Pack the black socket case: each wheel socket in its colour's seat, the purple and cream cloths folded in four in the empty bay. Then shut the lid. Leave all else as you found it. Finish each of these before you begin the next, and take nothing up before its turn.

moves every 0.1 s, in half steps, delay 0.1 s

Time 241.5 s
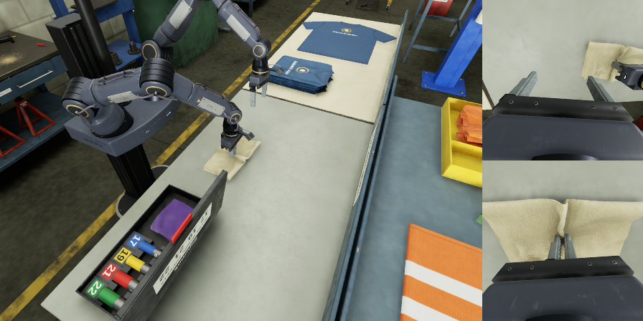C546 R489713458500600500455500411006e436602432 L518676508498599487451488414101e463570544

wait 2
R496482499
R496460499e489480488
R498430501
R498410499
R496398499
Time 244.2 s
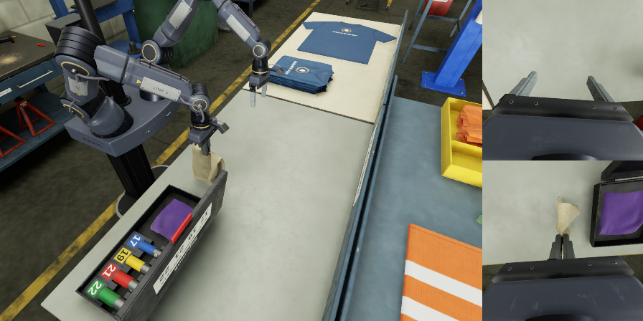C546 R466670421501600500454500411003e401572409 L518676508498599487451488414101e463570544

R481500474
R495510480
hold
hold
R498498501
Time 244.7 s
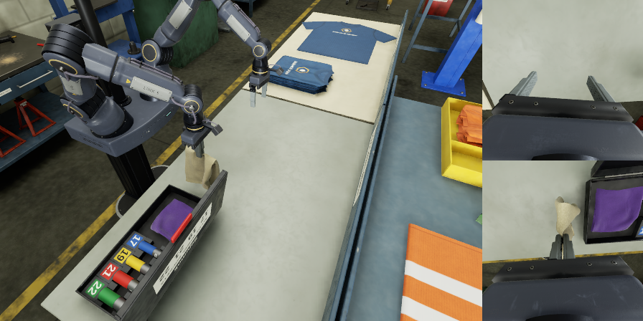C546 R463669416500600500455500411003e396570407 L518676508498599487451488413101e463570544

hold
hold
hold
hold
hold
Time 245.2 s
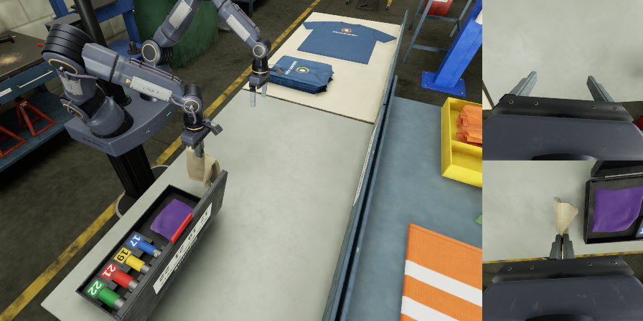C546 R463669416500600500455500411003e396569407 L518676508498599487451488413101e463570544

hold
hold
hold
hold
hold
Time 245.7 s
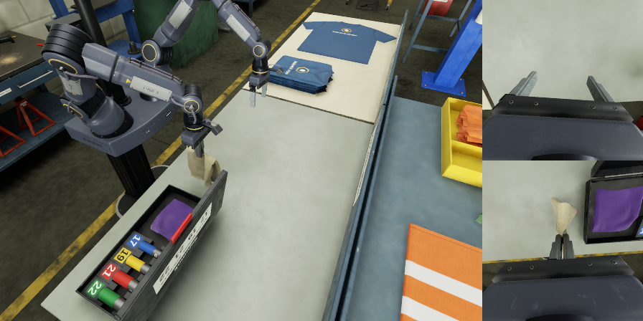C546 R463669416500600500455500411003e396570407 L518676508498599487451488413101e463570544

hold
hold
hold
hold
hold
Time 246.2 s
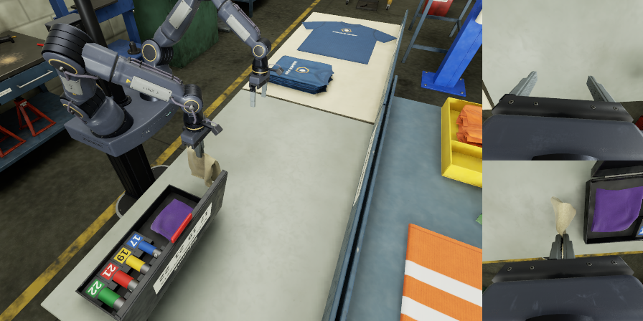C546 R463669416500600500455500411003e396570407 L518676508498599487451488413101e463570544

hold
hold
hold
hold
hold
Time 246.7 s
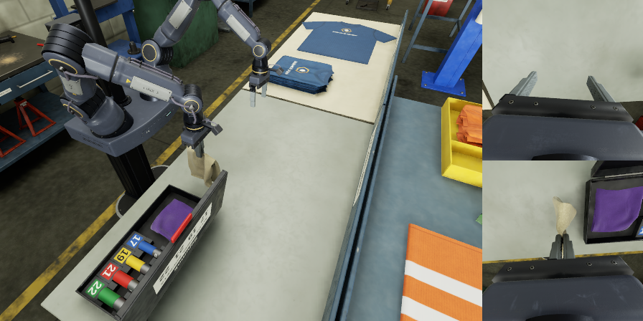C546 R463669416500600500455500411003e396570407 L518676508498599487451488413101e463570544

hold
hold
hold
hold
hold
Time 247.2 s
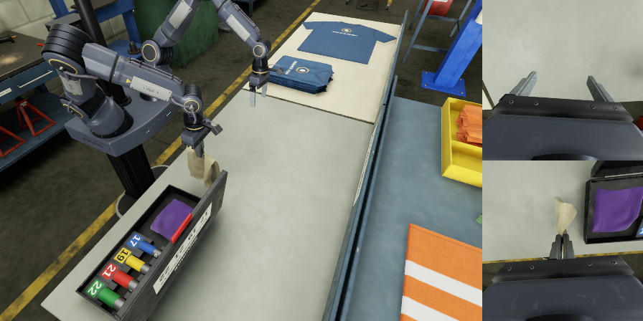C546 R463669416500600500455500411003e396570407 L518676508498599487451488413101e463570544

hold
hold
hold
hold
hold
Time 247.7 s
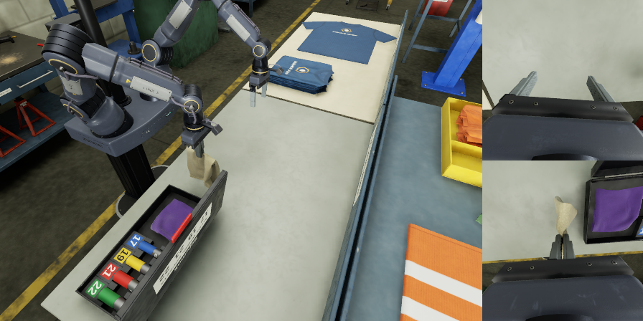C546 R463669416500600500455500411003e396570407 L518676508498599487451488413101e463570544

hold
hold
hold
hold
hold
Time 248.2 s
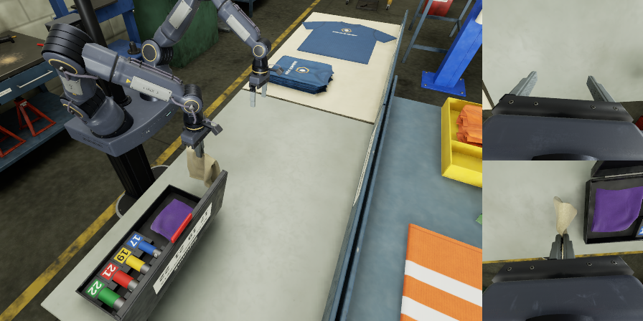C546 R463669416500600500455500411003e396570407 L518676508498599487451488413101e463570544

hold
hold
R488504484502500499500
R479510465507500498500
R467518441510500495500
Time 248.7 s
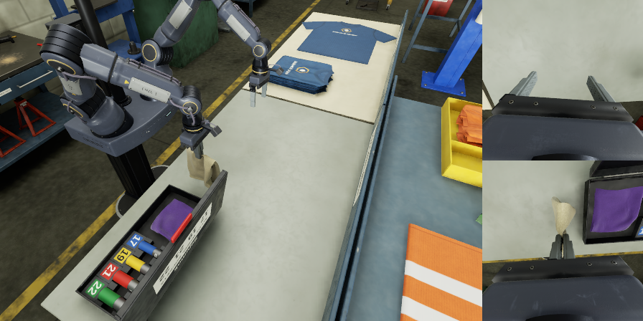C546 R461670414500600501455501411003e395570406 L518676508498599487451488414101e463570544

R459522426512500493500
R455526418512500493500
R457528419514500494500
R459532426515500492500
R463536433515500490500
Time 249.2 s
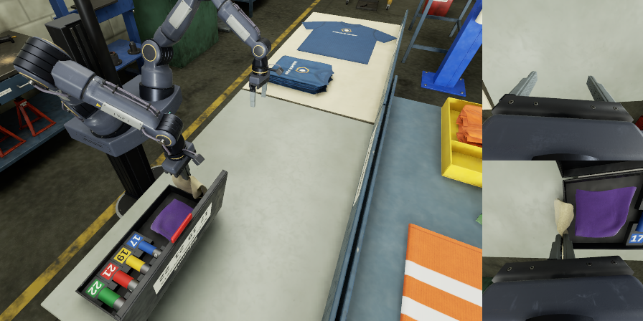C546 R451677395506599513455514412003e385573396 L518676508498599487451488413101e463570544

R467542441517500490500
R472544446519500491500e470552446
R473544450519500491500
R473542450517500490500
R473542455515500490500
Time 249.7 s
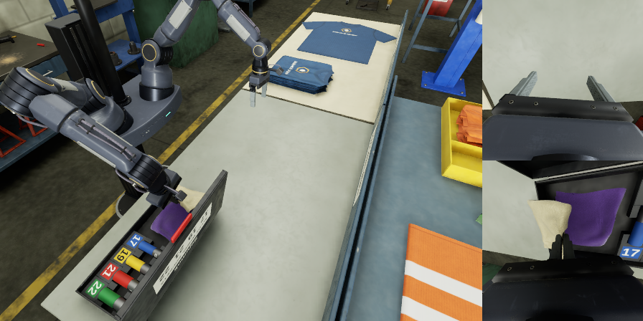C546 R443688379514595529457532415003e376584383 L518676508498599487451488413101e463570544

R477540458513500491500
R478538460510500495500
R480534463509500496500
R481532465507500496500
R481532465507500496500
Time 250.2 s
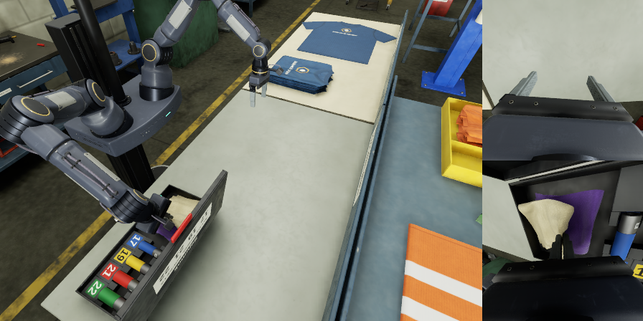C546 R438699368520590539460544420003e371597375 L518676508498599487451488413101e463570544

R482530470505500497500
R484526475505500497519
R492514485
hold
hold
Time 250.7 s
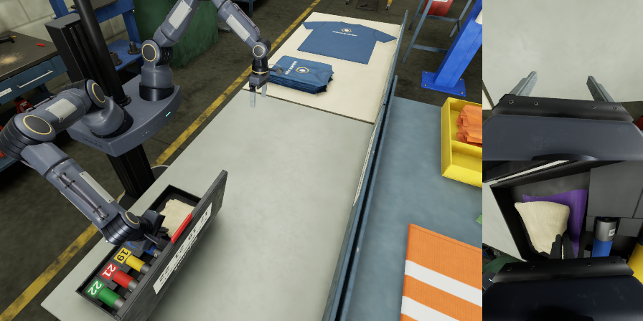C546 R434705361522588543461548422003e369606371 L518676508498599488451488413101e463570544

hold
hold
R498496501
R492484491
R487470480499500502508
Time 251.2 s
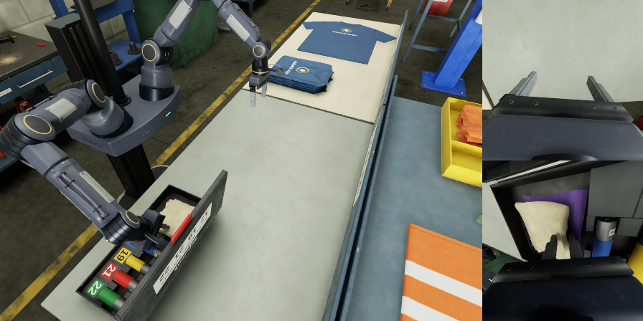C546 R434705361522588543461548421022e369606371 L518676508498599488451488413101e463570544

R485446473493502504500
R486424477483500508526
R490408493476500512500
R496404513471500514540e500404552
R502414544468500516534e505404562
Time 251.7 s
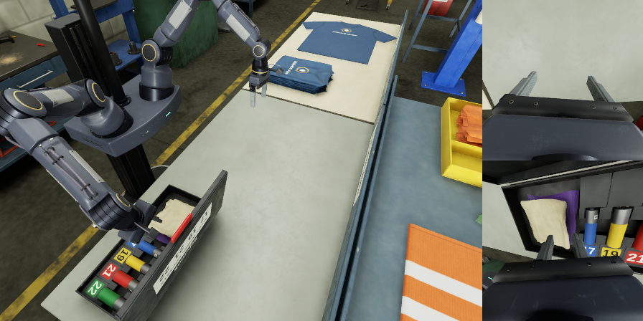C546 R431687356516594530457534416043e368593376 L518676508498599488451488413101e463570544

R507430569468500516540e512412568
R510440580471500514500e514422567
R511450578473500513521
R508462560480500511500
R504474543487500509500
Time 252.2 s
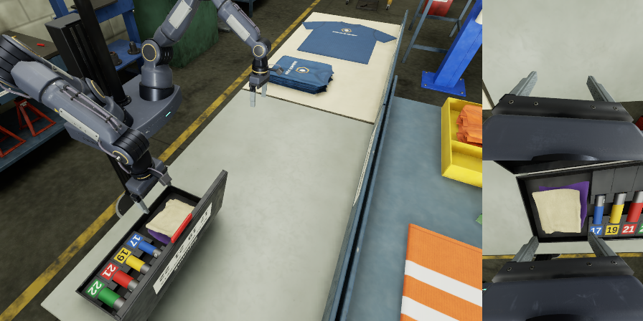C546 R434671374503600504455505411100e370570394 L518676508498599487451488413101e463570544

R500486521
hold
R498498499500500500500
L498498501
hold
hold
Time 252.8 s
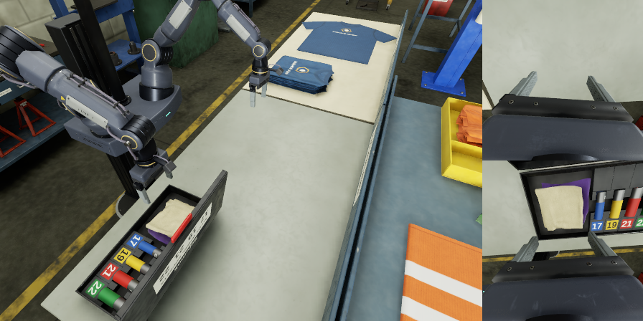C546 R434668378500600500455500411100e371567398 L518676508498599487451488413101e463570544

hold
hold
R499500502
R501500504
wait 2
R498498501
hold
R502492494500496500495
R507482483498490499500
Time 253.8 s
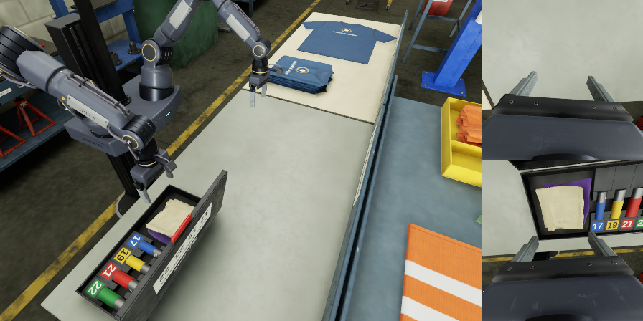C546 R434668378500600500455500411100e371567398 L518676508498599487451488413101e463570544

R515470471497482497488
R519458464495474496500
R520452460493468496494
R520450460491466495500
R519454462491464495493
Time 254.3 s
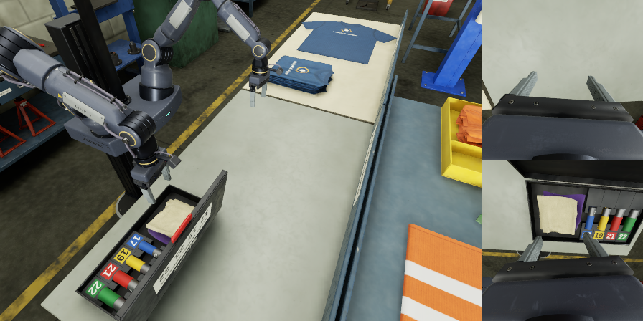C546 R439660370502600497472498404082e371567397 L518676508498599487451488413101e463570544

R519454464492464498500
R516456465492464498495
R516458467492464498500
R515460469492464498495
R515462469494464498500
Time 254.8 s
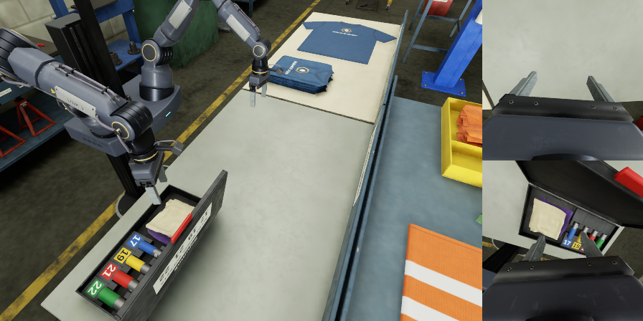C546 R444648360507599491504491401070e370568397 L518676508498599487451488413101e463570544

R515466471494464500495
R515470471494464500500
R517472471494464500500
R515474471494464500500
R515476471496464501500
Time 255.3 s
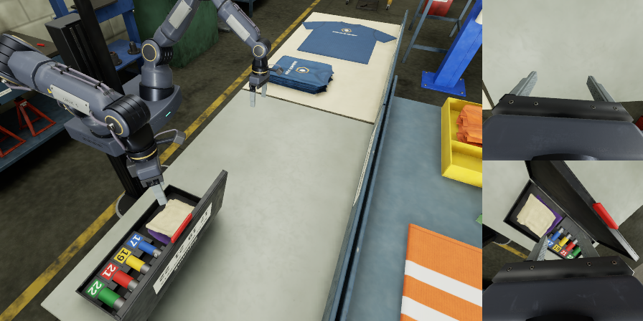C546 R448640352511599489537486408060e372571394 L518676508498599487451488413101e463570544

R516480473496464501500e514526479
R516484473496464501500
R517488471498464501500
R518490472498462501500
R521494471498462501500
